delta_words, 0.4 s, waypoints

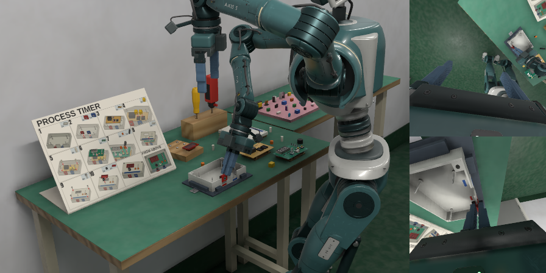R 36 764 1539, -34 87 -36, 71 -1 -70, 6. L -7 379 1267, 0 100 0, 26 0 97, 110. Base. Camera 818, -2 38 92, 100 4 0

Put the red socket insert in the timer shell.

R right 1 down 2 near 1 close 5 B500500500
